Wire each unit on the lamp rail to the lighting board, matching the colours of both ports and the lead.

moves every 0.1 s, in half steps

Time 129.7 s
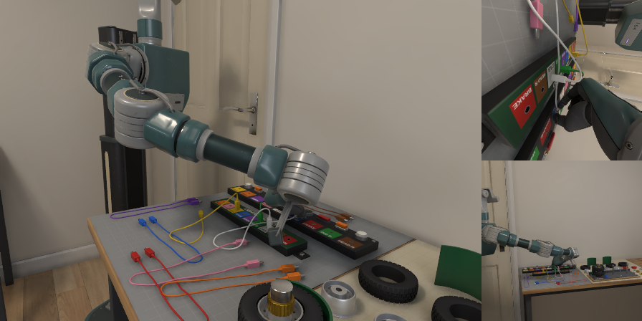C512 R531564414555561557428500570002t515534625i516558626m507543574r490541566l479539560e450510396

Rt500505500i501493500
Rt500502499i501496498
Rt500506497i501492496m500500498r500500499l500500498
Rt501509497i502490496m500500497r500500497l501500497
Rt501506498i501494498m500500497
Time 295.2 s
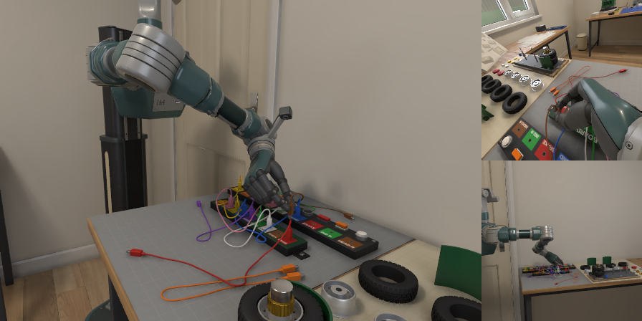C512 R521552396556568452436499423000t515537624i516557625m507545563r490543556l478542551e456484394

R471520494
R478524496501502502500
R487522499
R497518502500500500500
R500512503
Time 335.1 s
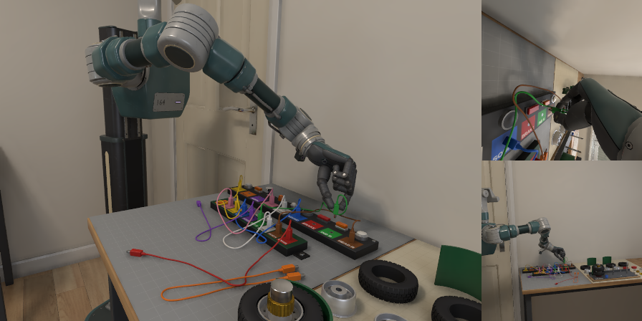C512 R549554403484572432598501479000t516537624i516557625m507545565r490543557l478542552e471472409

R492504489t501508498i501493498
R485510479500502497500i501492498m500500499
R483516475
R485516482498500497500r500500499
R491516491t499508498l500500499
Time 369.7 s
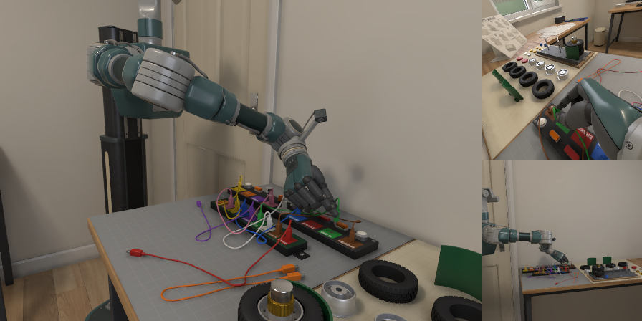C512 R545554395564568464449502414000t512536625i516555627m507545563r490542556l478542551e461493399

R492522523504500495500
R495522513
R497518507
R500512503
R500510503
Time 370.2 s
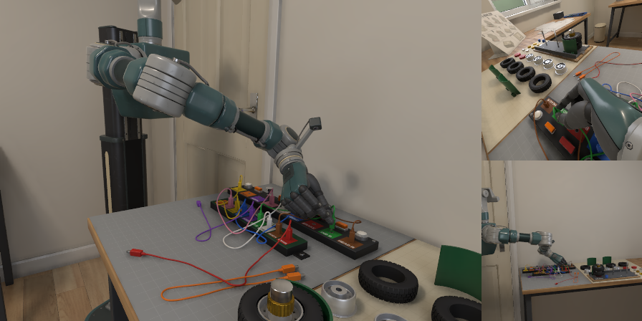C512 R544558397565567464449504414000t512536625i516555627m507545563r490542556l478542551e461495400

R500508503
R500506503
R500508503t503513496i502486495
R500508503t503515495i503484494
R500508503t503517494i503483493
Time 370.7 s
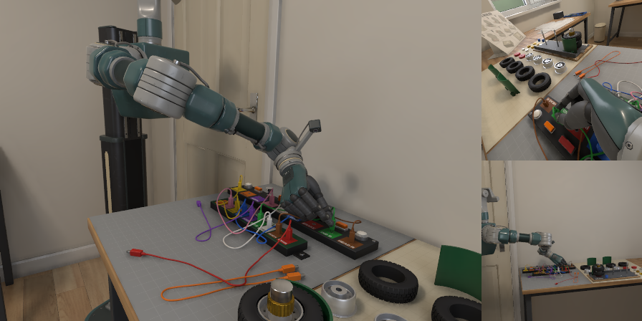C512 R544560397565567464449504414000t514535625i516554626m507545563r490542556l478542551e461496400

Rt503520494i503481493
Rt503521493i503480492
Rt503523492i504478491
hold
Ri501478490
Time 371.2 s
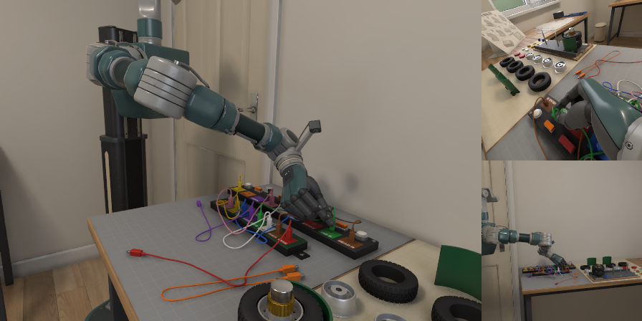C512 R544560397565567464449504414000t513536625i517554626m507545563r490542556l478542551e461496400

hold
Rt504526489i504474488
R497506502t506533485i506468483
R497510502t506534484i506467482
R497514502t506534484
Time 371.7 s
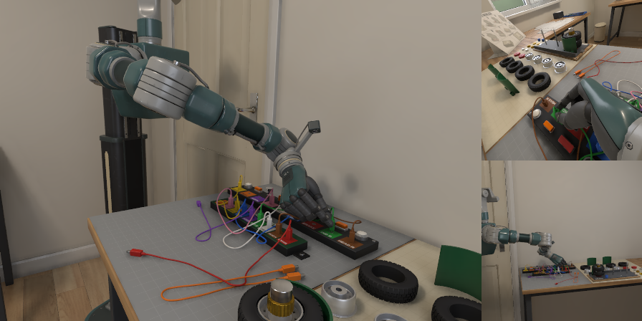C512 R544560397565567464449504414000t513536625i517554626m507545563r490542556l478542551e461496400

R498516504
R500518503
R500520503
R500520503
R498518504
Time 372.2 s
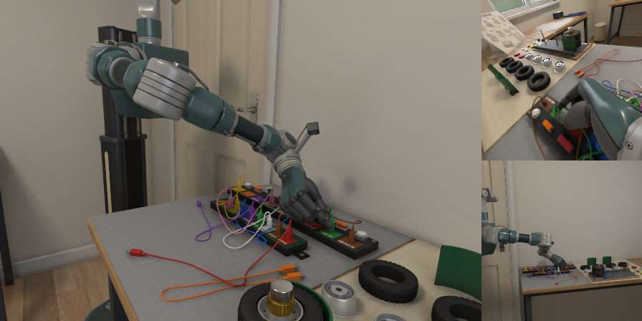C512 R544561397565566464449504414000t514536625i517554626m507545563r490542556l478542551e461497400

R498510501
R500504500
R500502500
R498502501
hold
hold
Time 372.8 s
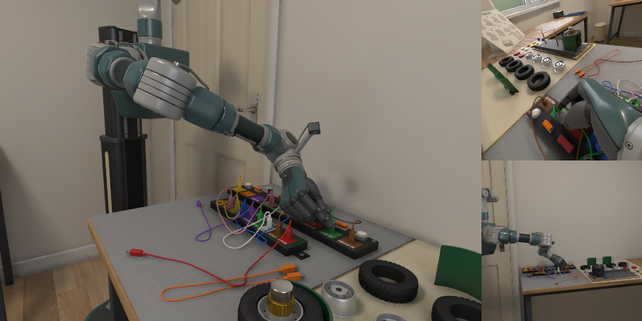C512 R544561397565567464449504414000t513536625i517554626m507545563r490542556l478542551e461497400

R500498503500500500500
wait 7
Ri506467483
Rt505524490i504477489m500499503r500499502l500500501
Rt503508497i501494497m500498507r500499504l501499503
Rt502497499i499505499m499500508r500498508l501498505
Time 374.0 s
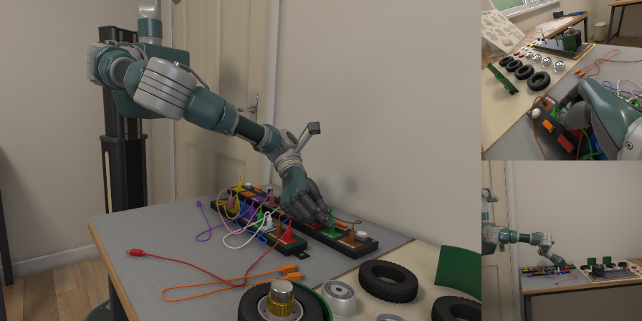C512 R544561397565567465449504414000t513535625i517556626m507543568r490541559l478541553e461497400

Rt502497499i499506499m499500506
Rt502497500i499506499m500500502r500500504
Ri499504500m500500502r500500502l500500502
Ri500501500m500500502r500500502
Rl500500502
R501494502m500500501
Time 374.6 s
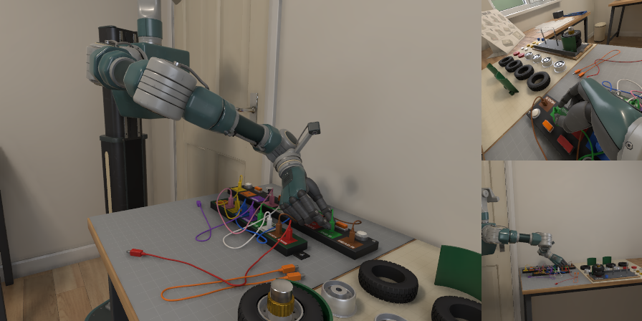C512 R544561397565567464449504414005t515532624i516561625m506544573r490540566l479540558e461497400

R502490503t500501500m500500501
R505486504l500499501
R505484504
R504486502
R502492503
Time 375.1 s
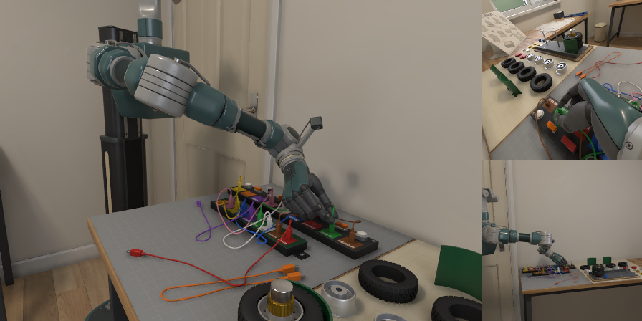C512 R545558397565567465449504414004t515533624i516561625m506544574r490540566l478539560e461495400

R500496503
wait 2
Ri499501500
Rt500505500i500497500
hold
Rt499505500i500496500
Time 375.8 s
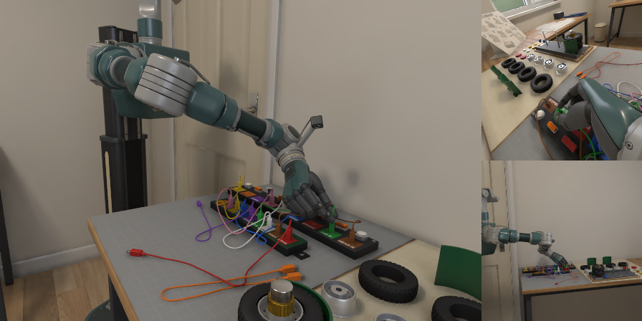C512 R545557397565567464449504414000t515537624i516559625m506544574r490540566l478539560e462495400

Rt499504500i500496500
Rt500504500i500496500
Rt500505500i500496500
Rt500502500i500495500
Rt501504499i501497499
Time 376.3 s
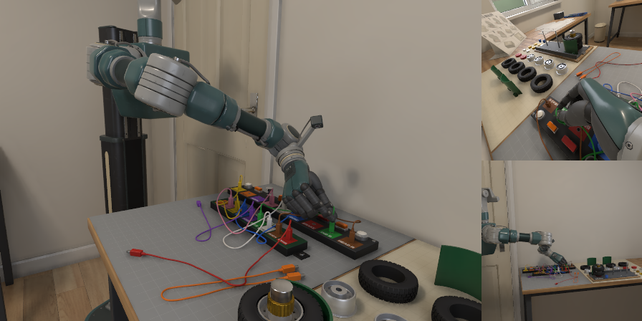C512 R545557397565567464449504414000t515540625i516555626m506544574r490540566l478539560e462495400

Rt501509497i501493497m500500497r500500497l501501498
hold
R500500503501500502500i501493498m500500497r500500497l501500497
R498504501i501492498m500500497r500500497l500500498
R498508501m500500497r500500497l500500498
